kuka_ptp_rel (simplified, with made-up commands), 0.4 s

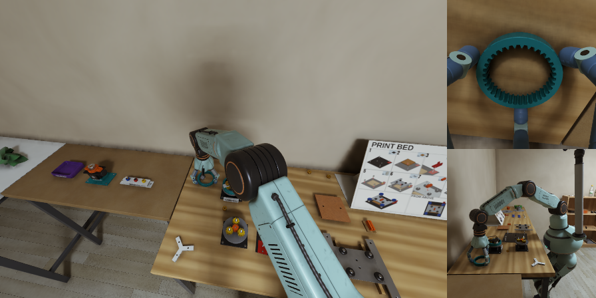R joints -27 52 58 -6 60 -33, 558 299 18, 0 0 -100, 47 88 0, 88, tips 0 -55 147, 44 25 147, -44 24 147. Torso joints 215. Base. Camera 59 210 669, 74 0 -68, 0 -100 0

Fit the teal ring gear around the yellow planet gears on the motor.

PTP_REL {A1 -0.03, A2 -0.44, A3 0.03, A4 0.02, A5 0.40, A6 -0.01}
GRIP(69.3)
SET_thumb({thumb_x 0.0, thumb_y 10.6, thumb_z -1.0})
SET_index({index_x -13.1, index_y -7.7, index_z -2.9})
SET_middle({middle_x 13.0, middle_y -6.7, middle_z -2.9})
